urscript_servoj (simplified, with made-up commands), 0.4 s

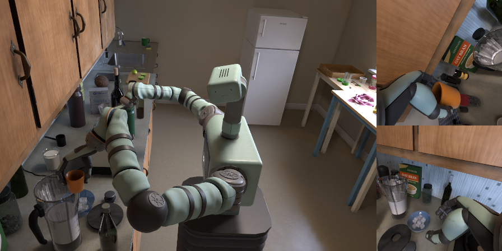R joints 39 78 -22 110 112 -67 62, 468 -248 344, -5 57 -82, 100 9 0, 38, tips 13 14 104, 18 65 105, 4 64 105. L joints 97 66 -61 109 121 -142 118, 471 250 463, 3 34 -94, -97 -23 -11, 42, tips 13 -12 104, 18 -67 105, 4 -66 105. Torso joints 411. Base. Camera 202 899 1036, -5 -87 -50, -100 2 7
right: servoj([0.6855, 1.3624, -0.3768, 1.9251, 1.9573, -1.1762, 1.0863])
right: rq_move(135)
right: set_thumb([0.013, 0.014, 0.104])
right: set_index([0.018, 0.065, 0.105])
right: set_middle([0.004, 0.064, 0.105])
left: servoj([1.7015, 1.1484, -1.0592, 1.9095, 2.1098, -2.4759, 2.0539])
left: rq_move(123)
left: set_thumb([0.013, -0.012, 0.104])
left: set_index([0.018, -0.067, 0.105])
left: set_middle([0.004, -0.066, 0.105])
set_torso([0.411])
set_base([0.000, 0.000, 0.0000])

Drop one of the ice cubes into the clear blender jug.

right: servoj([0.6825, 1.3619, -0.3749, 1.9212, 1.9601, -1.1752, 1.0802])
right: rq_move(134)
left: servoj([1.7052, 1.1432, -1.0629, 1.9053, 2.1109, -2.4782, 2.0564])
left: rq_move(169)
left: set_thumb([0.014, -0.026, 0.102])
left: set_index([0.017, -0.058, 0.104])
left: set_middle([0.004, -0.062, 0.105])
set_base([-0.002, 0.016, 0.0141])
